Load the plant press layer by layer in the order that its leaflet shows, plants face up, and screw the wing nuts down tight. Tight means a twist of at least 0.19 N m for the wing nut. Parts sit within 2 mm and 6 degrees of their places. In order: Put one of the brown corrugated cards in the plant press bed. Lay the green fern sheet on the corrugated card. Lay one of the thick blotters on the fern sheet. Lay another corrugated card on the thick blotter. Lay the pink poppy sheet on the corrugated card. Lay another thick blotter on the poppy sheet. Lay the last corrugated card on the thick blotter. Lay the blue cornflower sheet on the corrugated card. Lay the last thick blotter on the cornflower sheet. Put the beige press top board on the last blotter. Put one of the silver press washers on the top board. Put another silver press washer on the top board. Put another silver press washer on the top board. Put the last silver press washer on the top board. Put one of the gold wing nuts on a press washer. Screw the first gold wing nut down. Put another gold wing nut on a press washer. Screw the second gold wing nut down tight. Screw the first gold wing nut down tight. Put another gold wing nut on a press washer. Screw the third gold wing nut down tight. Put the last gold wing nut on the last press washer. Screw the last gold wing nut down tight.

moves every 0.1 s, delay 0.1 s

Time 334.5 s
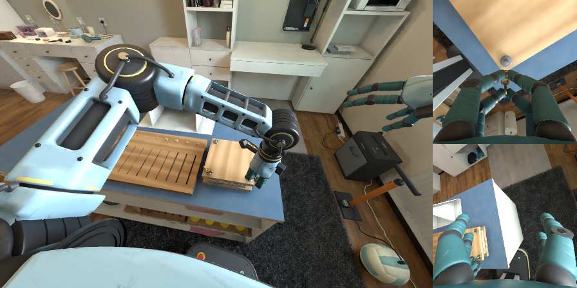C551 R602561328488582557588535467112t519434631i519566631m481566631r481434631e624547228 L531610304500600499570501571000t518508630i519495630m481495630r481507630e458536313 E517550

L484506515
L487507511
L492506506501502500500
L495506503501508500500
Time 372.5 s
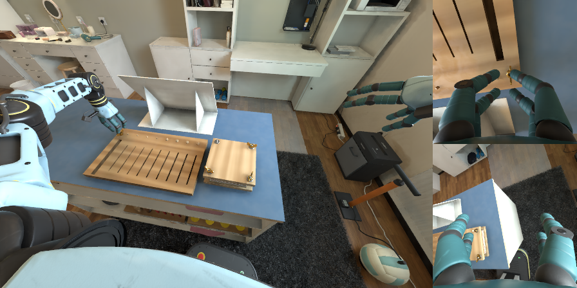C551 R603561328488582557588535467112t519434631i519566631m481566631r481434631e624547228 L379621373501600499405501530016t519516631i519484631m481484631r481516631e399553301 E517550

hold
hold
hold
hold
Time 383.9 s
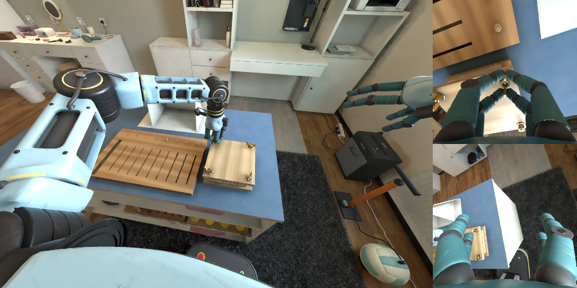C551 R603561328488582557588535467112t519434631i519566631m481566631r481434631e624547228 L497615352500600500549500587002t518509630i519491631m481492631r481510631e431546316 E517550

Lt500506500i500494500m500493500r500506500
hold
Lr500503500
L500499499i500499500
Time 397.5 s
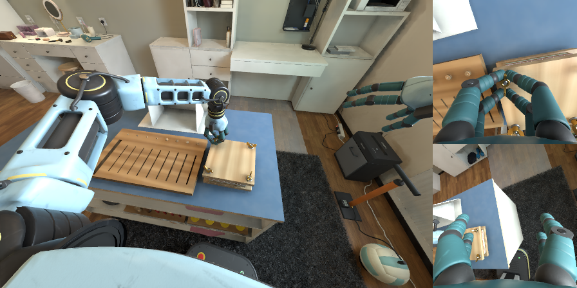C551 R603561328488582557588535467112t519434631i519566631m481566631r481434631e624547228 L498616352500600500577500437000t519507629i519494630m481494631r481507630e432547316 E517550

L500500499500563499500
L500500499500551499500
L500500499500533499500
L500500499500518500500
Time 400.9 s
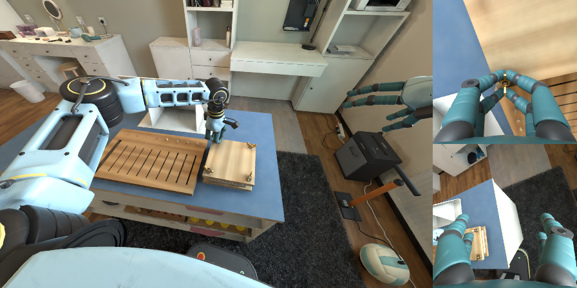C551 R603561328488582557588535467112t519434631i519566631m481566631r481434631e624547227 L498617352500600500445500416000t518507629i519494630m481494631r481507630e431550316 E517550

hold
L500501497500508500500
hold
hold
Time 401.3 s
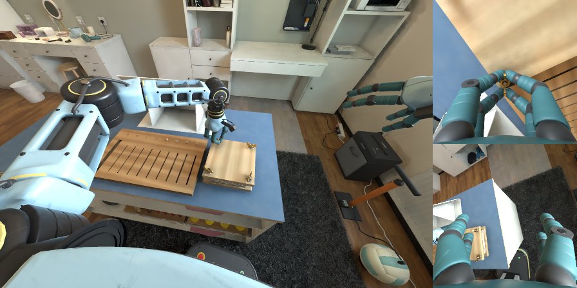C551 R603561328488582557588535467112t519434631i519566631m481566631r481434631e624547227 L498617352500600500434500425000t518507629i519494630m481494631r481507630e431550316 E517550

hold
Lt500487493i500523486m500525484r500474484
Lt500499500i500499500m500500499r500500501
Lt500502500i500498500m500498500r500502500
Lt500504500i500497500m500496500r500504500
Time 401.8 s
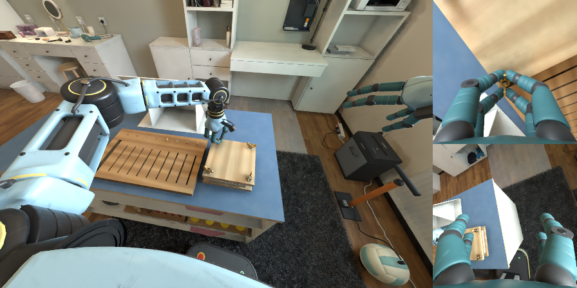C551 R603561328488582557588535467112t519434631i519566631m481566631r481434631e624547227 L498616352500600500433500426001t518508630i519491631m481491631r481508631e431550316 E517550

L500501498t500507500i500494499m500493499r500507499
Lt500506501i500493500m500492500r500507500
Li500495500m500495500
Lt500502501
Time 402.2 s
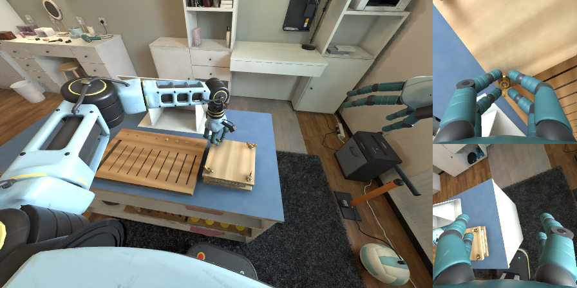C551 R603561328488582557588535467112t519434631i519566631m481566631r481434631e624547228 L498617352500600500433500426013t518514630i519485631m481485631r481515631e431550316 E517550

L499498499500497500500r500501500
L499493499500493500500
L499489499500485500500
L499487499500475500500
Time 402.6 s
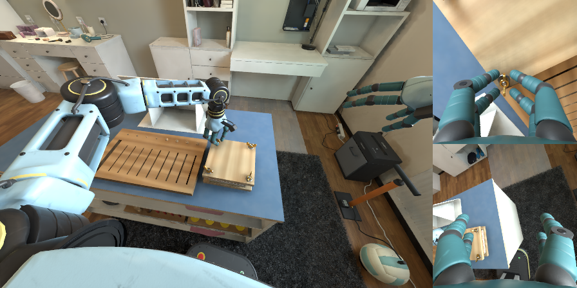C551 R603561328488582557588535467112t519434631i519566631m481566631r481434631e624547228 L498615352500600500436500423016t518516631i519484631m481484631r481516631e431549316 E517550

L499489500500461500500e501490499
L499493500500445500500e502489499
L499498500500432500500
L499500499500425500500
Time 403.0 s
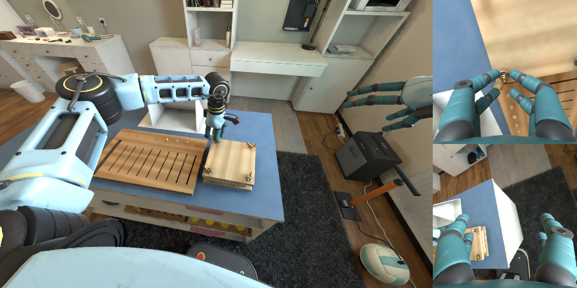C551 R603561328488582557588535467112t519434631i519566631m481566631r481434631e624547228 L498612352500600500476500403016t518516631i519484631m481484631r481516631e431547316 E517550

L499501499500422500500
L499501499500422500500
L499500499501422500500
L499500499501422500500
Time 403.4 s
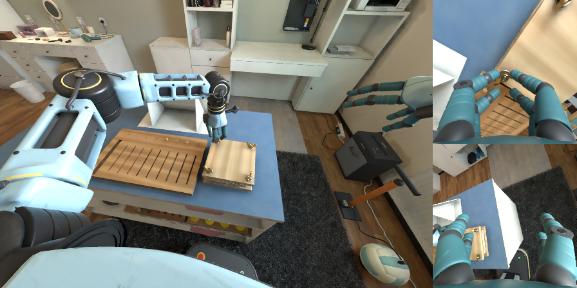C551 R603561328488582557588535467112t519434631i519566631m481566631r481434631e624547228 L498612352500600500558500418016t518516631i519484631m481484631r481516631e431546316 E517550

L499500499501422500500e502492499
L499501499500421500500
L499501499500421500500
L499501499500421500500
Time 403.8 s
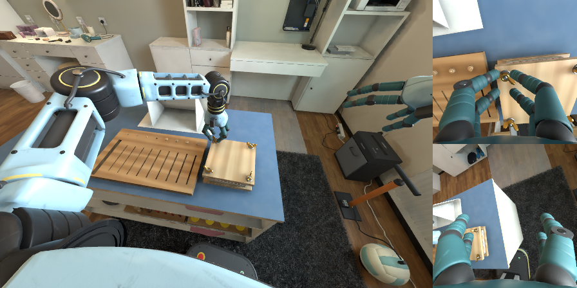C551 R603561328488582557588535467112t519434631i519566631m481566631r481434631e624547228 L498612352500600500600500492016t518516631i519484631m481484631r481516631e431544316 E517550

L499502499500429500500
L499505499500443500500
L499509499500461500500e503497500
L499513499500476500500
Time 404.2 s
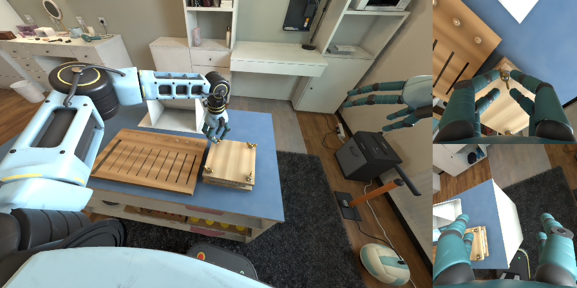C551 R603561328488582557588535467112t519434631i519566631m481566631r481434631e624547228 L498612352500600500578500562016t518516631i519484631m481484631r481516631e432543316 E517550

L499512500500487500500t500498499i500503499m500504499r500496499
L499510499t500491497i500514495m500515495r500485495
L499507499t500496500i500504500m500504500r500495500
Li500501501m500502501r500498501
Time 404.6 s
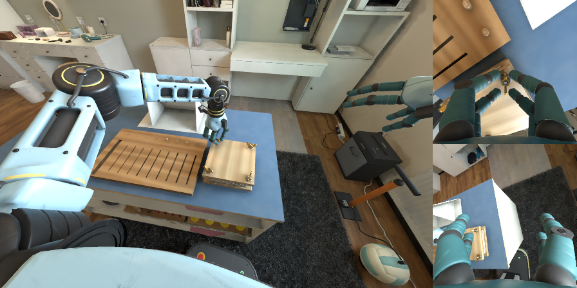C551 R603561328488582557588535467112t519434631i519566631m481566631r481434631e624547228 L498616352500600500567500574004t518511629i519490629m481491629r481510629e432544316 E517550

Lt500499502i500494503m500495503r500504502
Lt500497501m500496501
Lt500496500
Lt500494497i500511496m500512496r500488496
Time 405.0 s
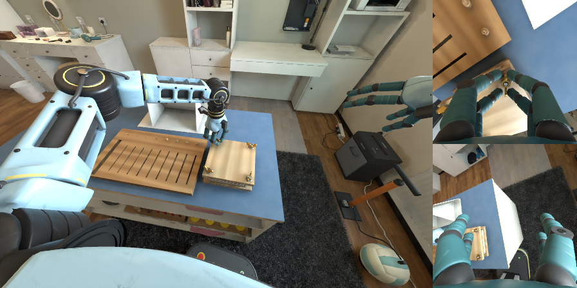C551 R603561328488582557588535467112t519434631i519566631m481566631r481434631e624547228 L498616352500600500567500574007t518510631i519486631m481488631r481513631e432544316 E517550

Lt500482490i500529484m500530484r500471484
Lt500473482i500540470m500540470r500460469
Lt500473481i500537470m500537469r500461467
hold
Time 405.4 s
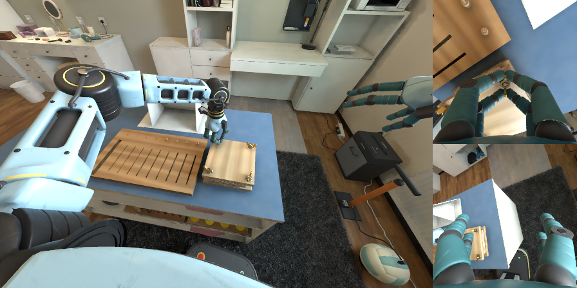C551 R603561328488582557588535467112t519434631i519566631m481566631r481434631e624547227 L498617352500600500567500574000t518506629i519493629m481494629r481508630e432544316 E517550

L499499499501508500500
L499499499501521500500
L499499499500527500500
L499499499500521500500
hold
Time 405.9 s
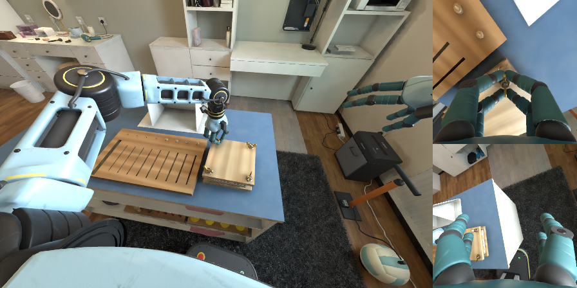C551 R603561328488582557588535467112t519434631i519566631m481566631r481434631e624547227 L498617352500600500582500558000t518506629i519493629m481495629r481508630e432545316 E517550

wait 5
L499498499
hold
hold
L499498499500514500500
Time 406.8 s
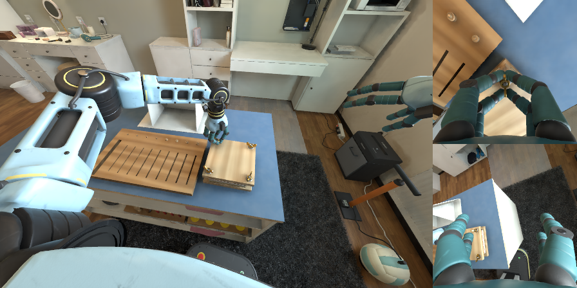C551 R603561328488582557588535467112t519434631i519566631m481566631r481434631e624547227 L498617352500600500583500555000t518506629i519493629m481495629r481508630e432545316 E517550

L499498499500525500500
L499498499500525500500
L499498499501516500500t500475483r500461467
hold
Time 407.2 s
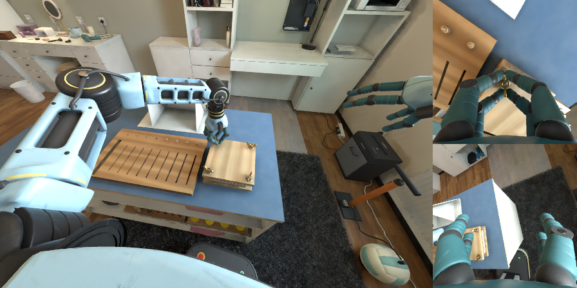C551 R603561328488582557588535467112t519434631i519566631m481566631r481434631e624547227 L498617352500600500594500535000t518506629i519493629m481495629r481508630e432546316 E517550

hold
hold
L499498499500514500500
L499498499500525500500
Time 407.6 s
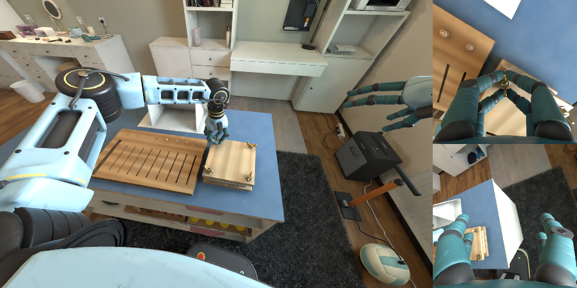C551 R603561328488582557588535467112t519434631i519566631m481566631r481434631e624547227 L498617352500600500595500532000t518506629i519493629m481495629r481508630e432546316 E517550

L499498499500525500500
hold
Lt500477484i500538468m500533471r500458465
hold
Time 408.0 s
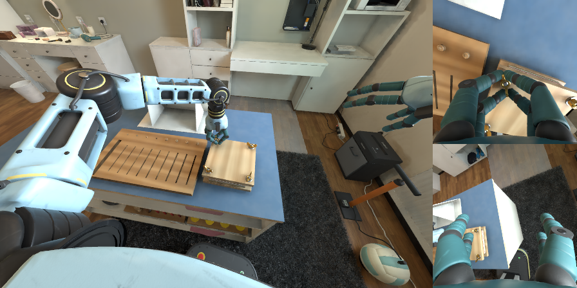C551 R603561328488582557588535467112t519434631i519566631m481566631r481434631e624547227 L498616352500600500599500513000t519504629i519491629m481498628r481511631e432546316 E517550

hold
L499499499t500483489i500532478m500526481r500465476
L499498499500501500500t500494497i500512494m500510495r500487494
L500490499t500501500i500499500m500499500r500501500
L500480496
L500469487502502500500t500502500i500498500m500498500r500502500
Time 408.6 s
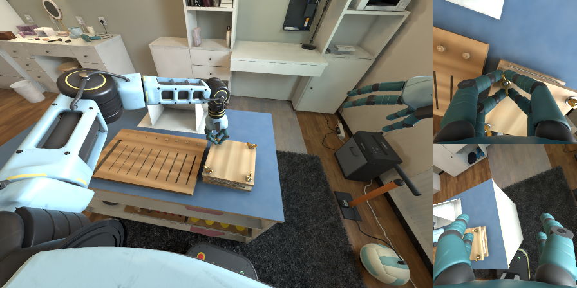C551 R603561328488582557588535467112t519434631i519566631m481566631r481434631e624547227 L498615352500600500599500513002t519506629i519489630m481496629r481513631e432545316 E517550

L500465473503504499500t500505500i500497500m500495500r500504500e487476493
L501465455505506499500t500519502i500483501m500479502r500516500e482475491
L502469440506508499500t500521502i500483501m500478502e481474489
L504477428507509500500m500482501r500512500
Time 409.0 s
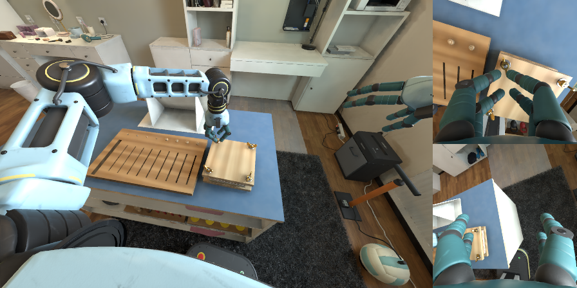C551 R603561328488582557588535467112t519434631i519566631m481566631r481434631e624547228 L499604343501600504600498508022t519518630i519480631m481484630r481522631e426538313 E517550

L505487422507510500500t500508500m500490500
L506497419507510500500i500497500m500495500
L506506418507510500500
L507515422507510500500
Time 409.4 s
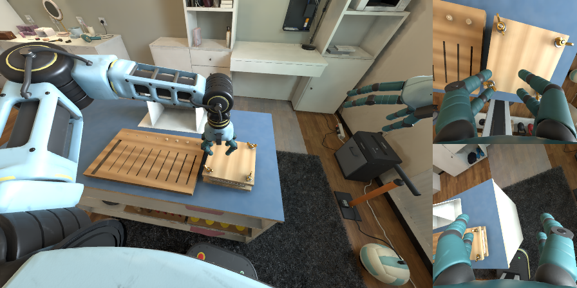C551 R603561328488582557588535467112t519434631i519566631m481566631r481434631e624547228 L501599320503599514600498497043t519530631i519471631m481471631r481530631e425533312 E517550

L507523429507509500500
L508535444507509500500e539497506
L509543460506508501500e542503507
L508543476504507500500
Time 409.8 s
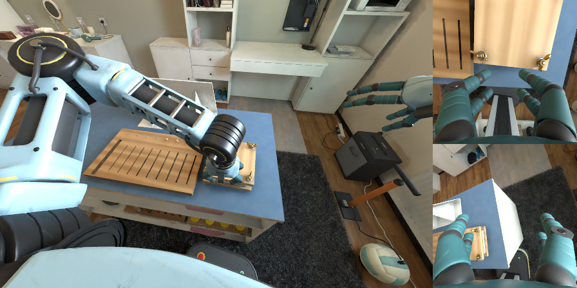C551 R603561328488582557588535467112t519434631i519566631m481566631r481434631e624547228 L504607299504597522599499487044t519530631i519470631m481471631r481530631e436532314 E517550

L505535487503505500500
L502522494
hold
hold
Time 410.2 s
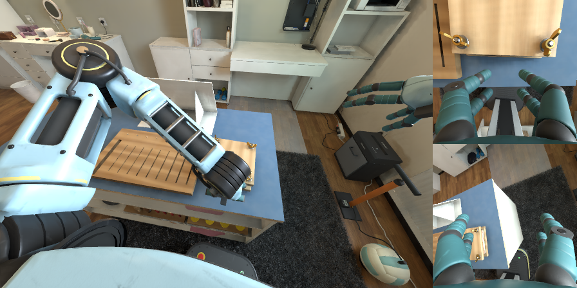C551 R603561328488582557588535467112t519434631i519566631m481566631r481434631e624547228 L506617294505597526598500481044t519530631i519470631m481471631r481530631e443535315 E517550

hold
hold
hold
L499501500
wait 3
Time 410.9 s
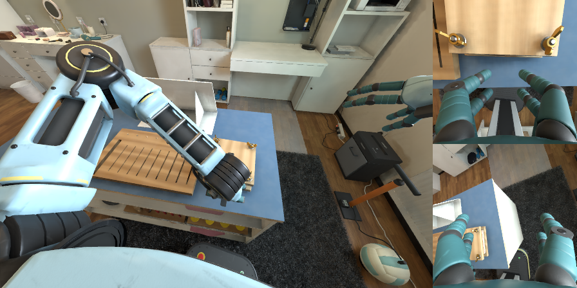C551 R603561328488582557588535467112t519434631i519566631m481566631r481434631e624547228 L506617294505597526598500481044t519530631i519470631m481471631r481530631e443535315 E517550

hold
L499503500
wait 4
L499503501
L499506502
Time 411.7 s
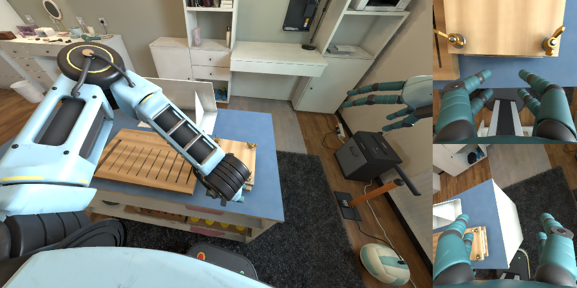C551 R603561328488582557588535467112t519434631i519566631m481566631r481434631e624547228 L507618295505597526598500481044t519530631i519470631m481471631r481530631e443535315 E517550

L498511506500501500500
L498515509
L499515511500502500500
L499513511
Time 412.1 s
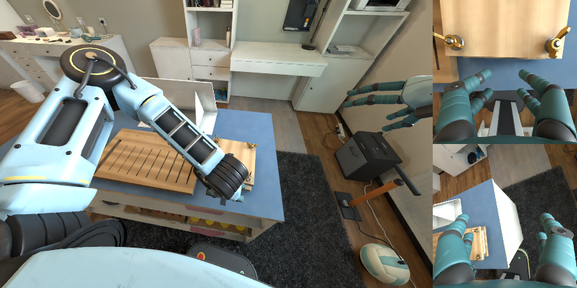C551 R603561328488582557588535467112t519434631i519566631m481566631r481434631e624547228 L506621297505597525598500480044t519530631i519470631m481471631r481530631e443537316 E517550

L500508511
L501504512
L503501517
L504501523
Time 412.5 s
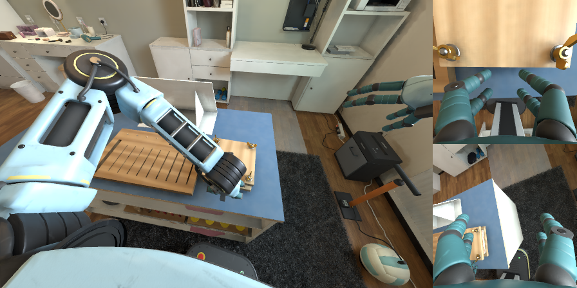C551 R603561328488582557588535467112t519434631i519566631m481566631r481434631e624547228 L507623301505597525598500479044t519530631i519470631m481471631r481530631e441538316 E517550

L506500531500499500500
L508501537
L509501540501498499500
L509501541e497499500
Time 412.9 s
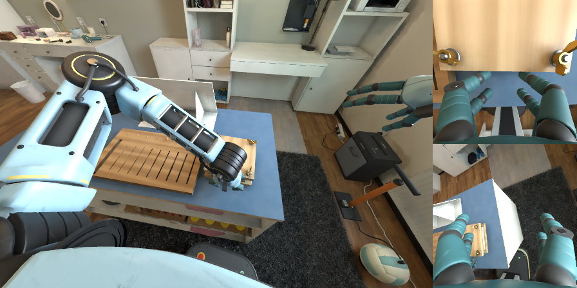C551 R603561329488581557588535467112t519434631i519566631m481566631r481434631e624547229 L509624309505597524598500480043t518530631i519470631m481471631r481530631e440540317 E517550

L508500541t501501501e498499500
L508500541501499500500i500499500e501499500
L509501540e504500500
L509500541501498500500
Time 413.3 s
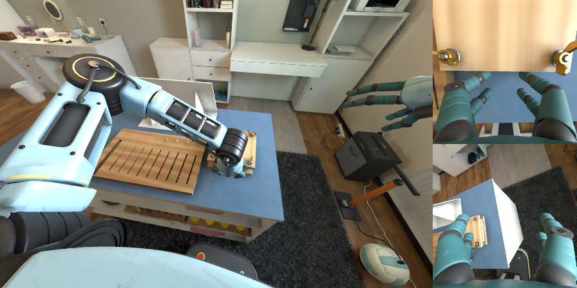C551 R603561329488582557588535467112t519434631i519566631m481566631r481434631e624547229 L512624323504597524598500481044t518530631i519470631m481471631r481530631e440540317 E517550

L509500541501498499500
L509500540
L507500534
L506499527501499499500i500499501
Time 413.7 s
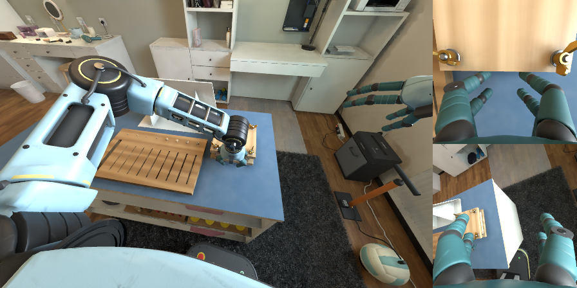C551 R603561329488582557588535467112t519434631i519566631m481566631r481434631e624547229 L514624333504597524598500482044t518530631i519470631m481471631r481530631e442542317 E517550

L503498515
L501497504501499500500
L499496496
L498496492t501500499
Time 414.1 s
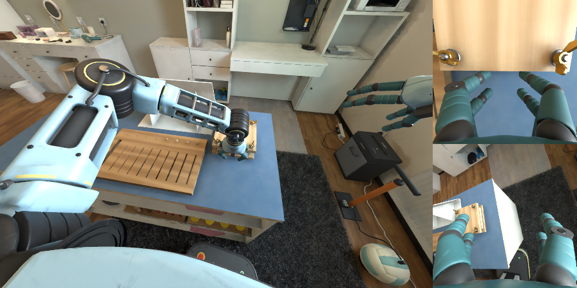C551 R603561328488582557588535467112t519434631i519566631m481566631r481434631e624547228 L515623337504597525599500483045t519530632i519470632m481471631r481530631e442542317 E517550

L498497492
hold
Lt499500500i500500499
hold
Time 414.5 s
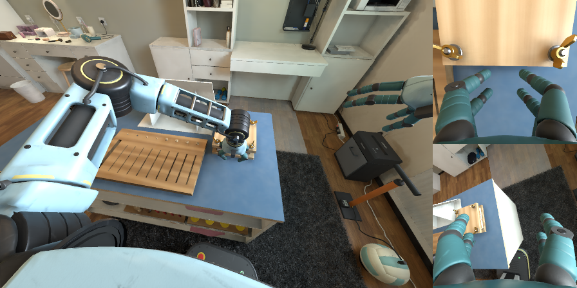C551 R603561328488582557588535467112t519434631i519566631m481566631r481434631e624547228 L515622335504597525599500483045t519530631i519470632m481471631r481530631e442541316 E517550

hold
L498495492t500508500i500492500m500491500r500508500
L496487483
L493474467m500493500
L491462454
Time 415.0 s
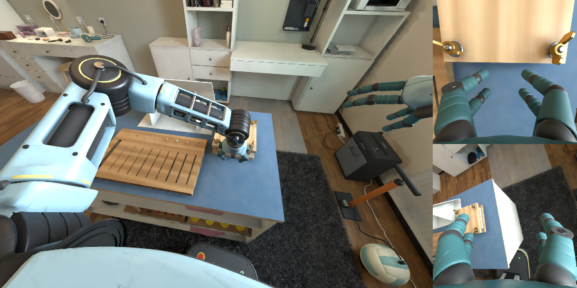C551 R603561328488582557588535467112t519434631i519566631m481566631r481434631e624547228 L514618331504597525599500484058t519538631i519463631m481463631r481537631e441539316 E517550

L489454443
L489452441e490468489
L490461450e494471489
L492472463e497480492
